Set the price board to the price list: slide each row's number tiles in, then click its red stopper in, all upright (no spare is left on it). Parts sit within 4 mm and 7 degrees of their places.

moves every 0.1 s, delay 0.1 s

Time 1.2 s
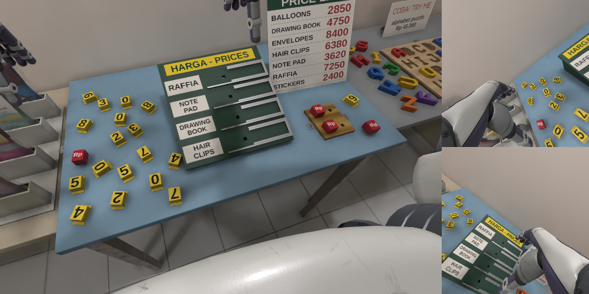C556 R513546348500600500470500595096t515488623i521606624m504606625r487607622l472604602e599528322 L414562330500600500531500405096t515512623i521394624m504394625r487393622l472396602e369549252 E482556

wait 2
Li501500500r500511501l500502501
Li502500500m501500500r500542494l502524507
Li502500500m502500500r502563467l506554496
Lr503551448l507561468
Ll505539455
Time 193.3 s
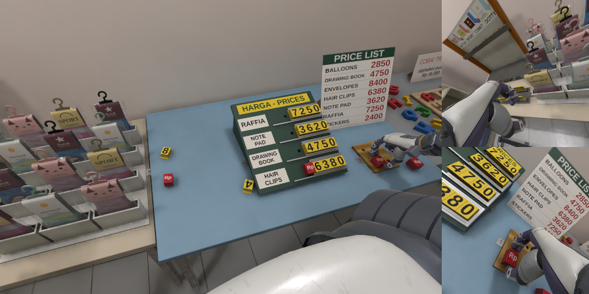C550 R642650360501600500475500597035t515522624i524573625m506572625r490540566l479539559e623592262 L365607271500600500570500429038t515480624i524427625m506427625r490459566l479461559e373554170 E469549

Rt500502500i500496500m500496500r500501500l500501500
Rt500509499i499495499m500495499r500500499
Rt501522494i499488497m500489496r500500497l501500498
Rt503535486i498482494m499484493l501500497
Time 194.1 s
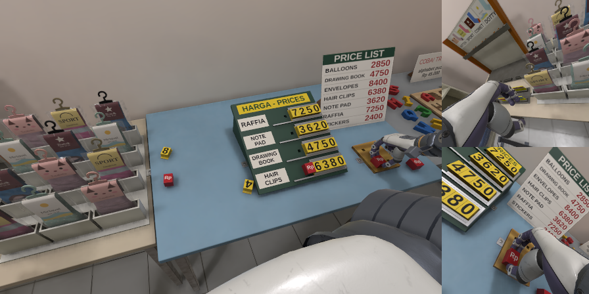C550 R642649360501600500475500597028t515526624i524569625m506569625r490540562l479540556e623592262 L365607271500600500570500429038t515480624i524427625m506427625r490459566l479461559e373554170 E469549

R483470506501500500500r500501497l500500498e506488496
R471463509503500501500e502496496
R458462514505499501500r500501498l500501498e497506498
R450467517506500502500e495509501
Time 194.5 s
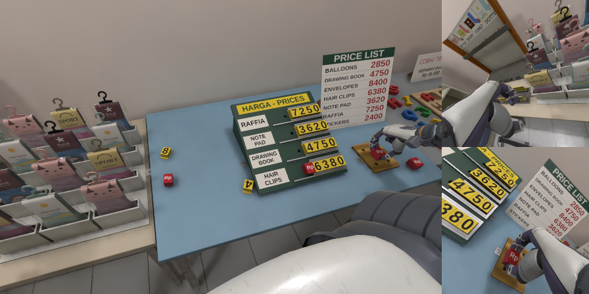C550 R635639363500600502475498597028t515525624i524568625m506569625r490541559l479540553e625589260 L365607271500600500571500429038t515480624i524427625m506427625r490459566l479461559e373554170 E469549

R445473519507500502500
R443478519508500503500r500501499l500501499
R441481520509499503500
R441483520509499503500
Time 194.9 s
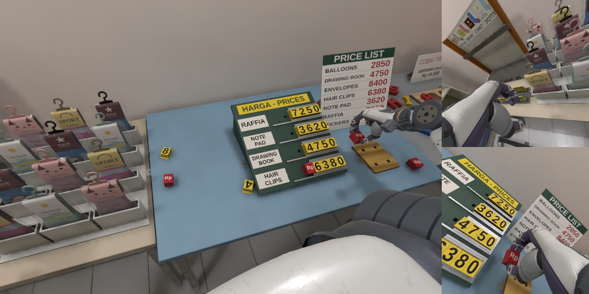C550 R614627371498599512475488596028t515525624i524568625m506569625r490541557l478541552e623593262 L365608271500600500570500429038t515480624i524427625m506427625r490459566l479461559e373554170 E469549

R440485521508500503500r499501499
R439486521508500503500
R440488522508500503500
R441491523508500503500
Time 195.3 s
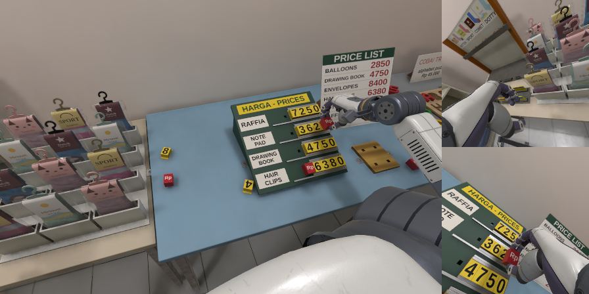C550 R589621380494597523475476594028t515525624i524568625m506569625r490543556l478542551e621596269 L365608271500600500571500429038t515480624i524427625m506427625r490459566l479461559e373554171 E469549

R446496525506500502500
R454502524505500502500
R469508520
R486512514
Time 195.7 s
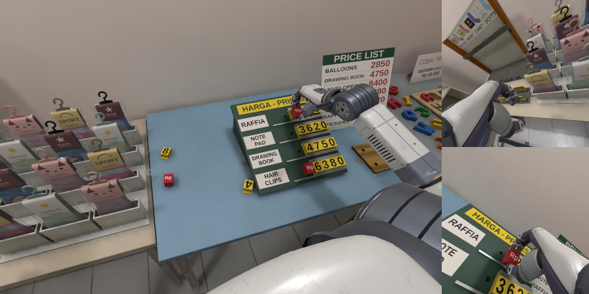C550 R567619390492594532476467591028t515525624i524568625m506569625r490543556l478542551e616599282 L365608271500600500571500429038t515480624i524427625m506427625r490459566l479461559e373554171 E469549

R496509507
hold
hold
hold
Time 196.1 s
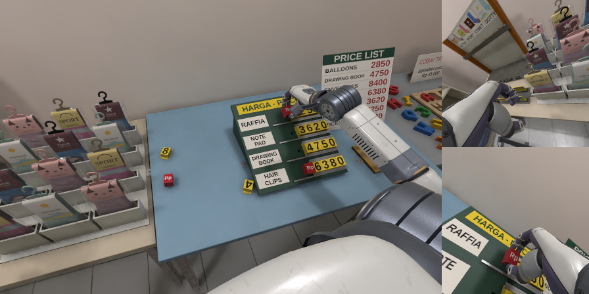C550 R563622394491594533476466591028t515525624i524568625m506569625r490543556l478542551e614600286 L365608271500600500570500429038t515480624i524427625m506427625r490459566l479461559e373554170 E469549

hold
R502505502
R503509504
R503510504
R502507503
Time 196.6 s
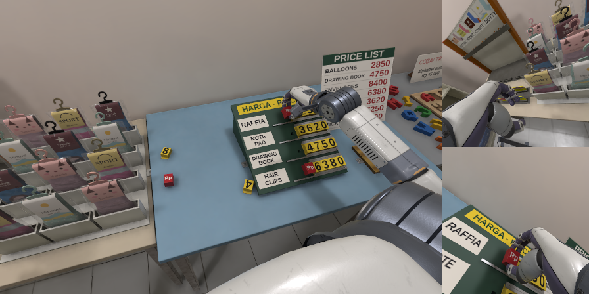C550 R564624395491594533476466591028t515525624i524568625m506569625r490543556l478542551e614601286 L365608271500600500570500429038t515480624i524427625m506427625r490459566l479461559e373554170 E469549

R501506502
R500505502
R499506502
R499505502
